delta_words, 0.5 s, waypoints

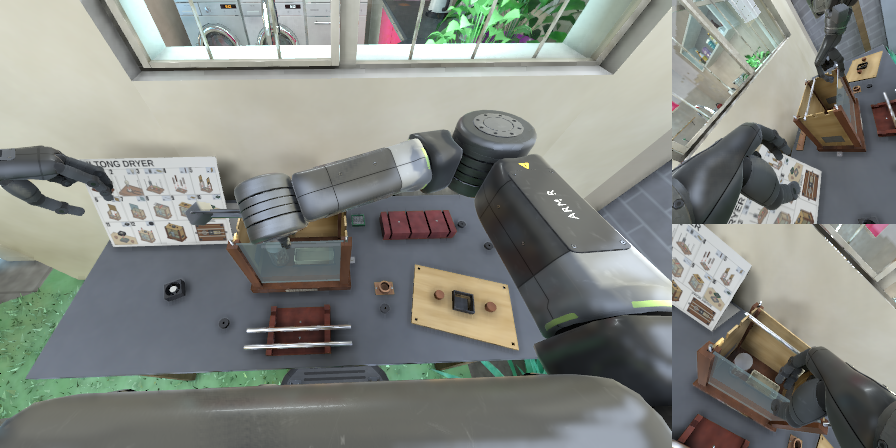R -100 425 275, -2 100 -6, -4 6 100, 20, tips 15 29 125, 24 64 125, 6 64 125, -10 40 66, -21 39 59. L -458 340 298, 16 98 12, -78 20 -59, 40, tips 15 -19 124, 24 -74 126, 6 -74 125, -10 -40 66, -22 -39 60. Base. Head -2 54. Camera 712, 0 81 59, 100 0 0

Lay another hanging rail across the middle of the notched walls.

R right 3 down 26 near 107 tipnear 11 tipright 1t500500500i500499500m500500500r500500500l500500500 L right 0 close 1t500500500i500500500m500500500r500500500l500500500 B500500500 E500500
